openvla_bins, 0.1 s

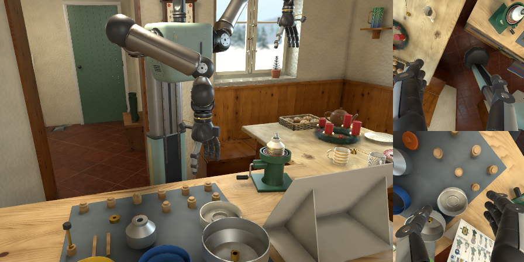R 25 105 959, 2 95 32, 48 -29 83, 105, tips 0 -63 145, 23 61 146, 0 60 147, -23 60 147. L 448 -435 1420, 1 95 31, -77 21 -60, 126, tips 0 76 145, 23 -74 147, 0 -74 147, -23 -74 147. Base. Camera 607, -2 -95 -31

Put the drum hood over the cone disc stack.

113 137 120 128 128 128 215 128 128 128 128 128 128 128 128 128 128 128 128 128 128 128 128 128 128 255 128 128 128 128 128 128 128 128 128 128 128 128 128 128 128
